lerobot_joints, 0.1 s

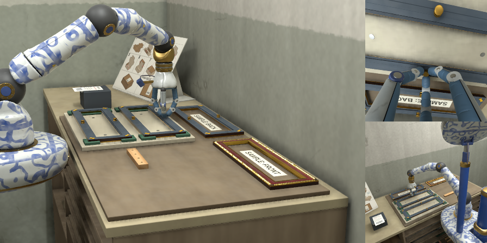R joints 0 53 42 71 -35 68 -27, 589 217 58, 0 0 -100, 35 94 0, 11, tips 0 -14 147, 12 7 147, -12 6 147. Torso joints 519. Base. Camera 43 -1785 554, 28 93 -25, 96 -29 0
{"j1.pos": 0.4, "j2.pos": 53.0, "j3.pos": 42.0, "j4.pos": 71.2, "j5.pos": -35.2, "j6.pos": 68.4, "j7.pos": -26.7, "grip.pos": 8, "thumb_x.pos": 0.0, "thumb_y.pos": -13.7, "thumb_z.pos": 146.6, "index_x.pos": 11.5, "index_y.pos": 6.6, "index_z.pos": 146.8, "middle_x.pos": -11.8, "middle_y.pos": 6.5, "middle_z.pos": 146.6, "t1.pos": 519.1, "forward.pos": 0.0, "left.pos": 0.0, "turn_left.pos": 0.0}

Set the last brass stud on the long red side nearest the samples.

{"j1.pos": 0.4, "j2.pos": 53.0, "j3.pos": 42.0, "j4.pos": 71.2, "j5.pos": -35.2, "j6.pos": 68.4, "j7.pos": -26.7, "grip.pos": 10, "thumb_x.pos": 0.0, "thumb_y.pos": -15.7, "thumb_z.pos": 145.6, "index_x.pos": 13.1, "index_y.pos": 7.4, "index_z.pos": 145.9, "middle_x.pos": -13.3, "middle_y.pos": 7.2, "middle_z.pos": 145.7, "t1.pos": 519.1, "forward.pos": 0.0, "left.pos": 0.2, "turn_left.pos": 0.0}
